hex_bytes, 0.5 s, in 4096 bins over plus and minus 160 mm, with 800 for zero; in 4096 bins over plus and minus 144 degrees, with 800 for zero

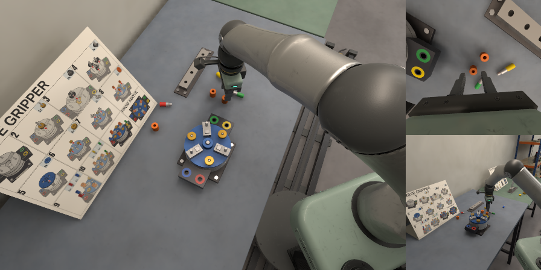R 80 628 423, 1 100 0, -18 0 98, 37. Base. Camera 686, 1 92 39, 100 -1 0

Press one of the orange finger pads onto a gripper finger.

7FF80298E800800800A98800800800
